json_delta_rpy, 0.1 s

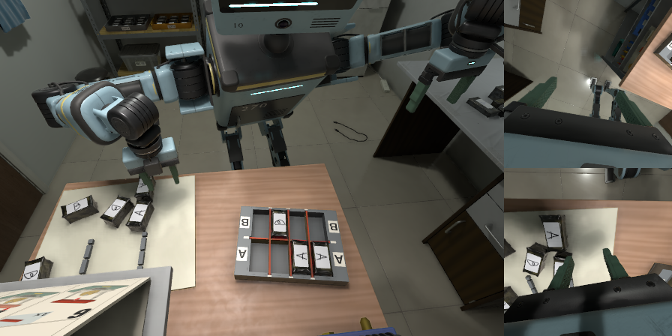R 367 -374 87, 1 0 -100, -5 100 0, 55. L 449 294 248, 0 0 -100, 0 -100 0, 110. Base. Camera 810 -266 595, -63 19 -76, 29 96 0

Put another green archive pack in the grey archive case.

{"right": {"position": {"x": -11.5, "y": -15.5, "z": -2.0}, "rotation": {"roll": -0.4, "pitch": 0.1, "yaw": -3.3}}}
